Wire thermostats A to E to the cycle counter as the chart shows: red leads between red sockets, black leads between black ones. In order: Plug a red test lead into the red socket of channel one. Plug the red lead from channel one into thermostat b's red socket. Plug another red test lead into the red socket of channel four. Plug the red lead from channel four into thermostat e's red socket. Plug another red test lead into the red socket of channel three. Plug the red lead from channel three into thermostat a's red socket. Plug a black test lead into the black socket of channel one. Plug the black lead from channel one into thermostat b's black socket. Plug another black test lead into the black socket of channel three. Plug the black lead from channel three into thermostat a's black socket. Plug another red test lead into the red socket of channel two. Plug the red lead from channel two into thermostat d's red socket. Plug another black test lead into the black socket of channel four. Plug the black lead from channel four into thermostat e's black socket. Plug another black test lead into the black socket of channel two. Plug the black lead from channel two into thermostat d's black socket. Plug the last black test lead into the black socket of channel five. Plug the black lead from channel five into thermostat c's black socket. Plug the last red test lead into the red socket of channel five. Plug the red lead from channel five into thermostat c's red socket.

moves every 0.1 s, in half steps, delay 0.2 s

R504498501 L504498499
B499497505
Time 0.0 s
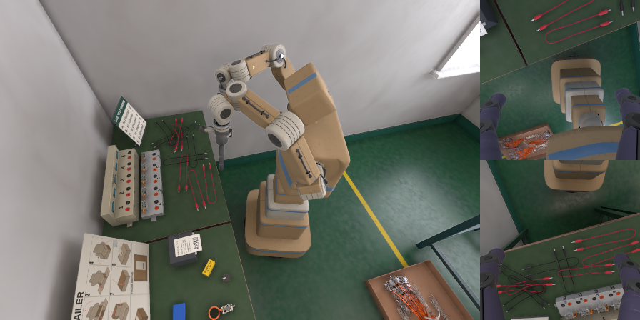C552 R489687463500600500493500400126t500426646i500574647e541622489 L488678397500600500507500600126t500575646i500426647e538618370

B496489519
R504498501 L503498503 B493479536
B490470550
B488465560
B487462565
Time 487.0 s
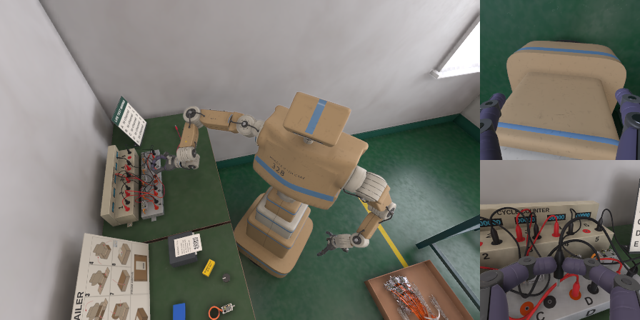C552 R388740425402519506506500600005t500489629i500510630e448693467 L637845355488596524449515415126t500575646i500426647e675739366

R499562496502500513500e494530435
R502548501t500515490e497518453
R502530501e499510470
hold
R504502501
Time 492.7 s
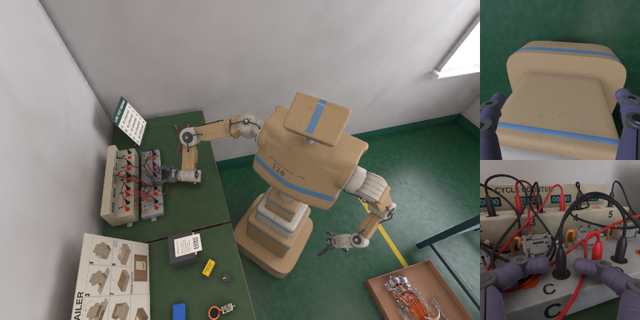C552 R387760422400507506506509599024t500481630i500521631e445702443 L637846355488596524449515415126t500575646i500426647e675739366

R516496489469504479500i500498500
R519496487472506476500i500498500
R519498487473508472500i500498499
R520498485474510470500i500498499
R520496484474510470500
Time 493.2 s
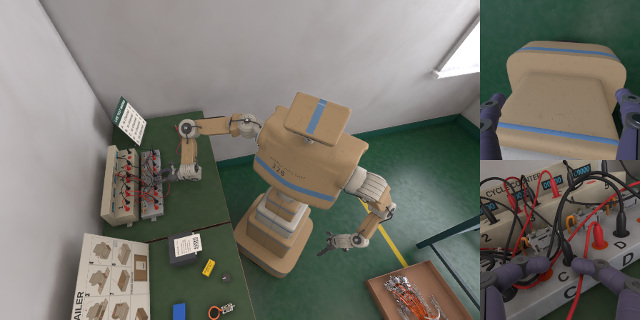C552 R391760420404528506516534593022t500481630i500519631e444696449 L637846355488596524449515415126t500575646i500426647e675739366

R520492485476510471500i500498499
R521490488476512471500
R520490490478514472500i500501500
R518490489477516473500
R519490487477518475500e494472494
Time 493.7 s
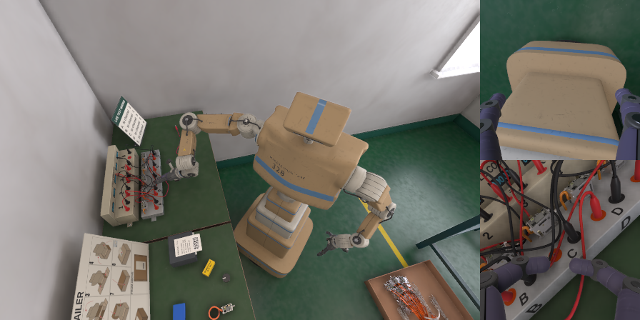C552 R396760416416554506536547581020t500481630i500517630e445694456 L637846355488596524449515415126t500575646i500426647e675739366

R519490487478520476500e491466489
R517490487478520476500e497466489
R516492489478522478500e497472495
R516490490479524480500e495474496
R518490491479526480500e498478493
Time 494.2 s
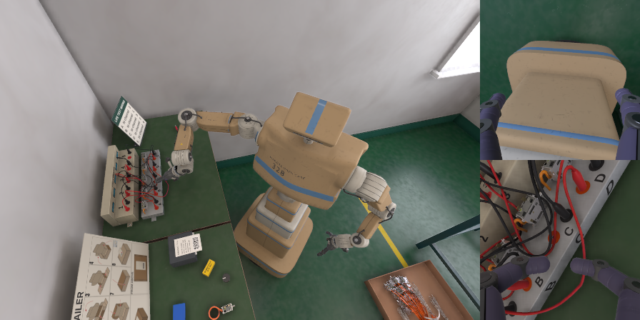C552 R401758412431573506560551562021t500481630i500519630e444687455 L637846355488596524449515415126t500575646i500426647e675739366

R518490489479528480500e496480494
R516492490480528483500e496482494
R514492490482528485500e499484489
R514490490482530485500e497486491
R516490490482530485500e501484492
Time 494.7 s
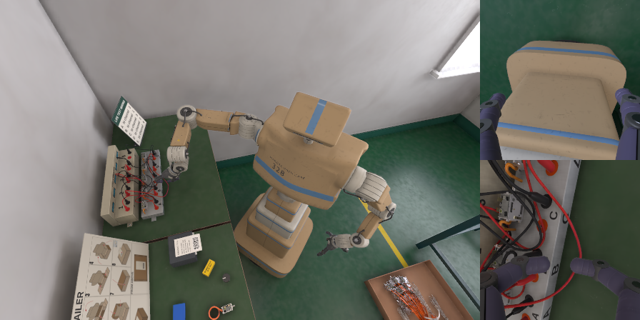C552 R405757409446584506580549534021t500481630i500519630e444681454 L637846355488596524449515415126t500575646i500426647e675739366

R515492492484532486500e499484489
R515492492485532489500e500482487
R513492492485534489500e500478487
R513492492485534489500e501474490
R513492492486534491500e501476490
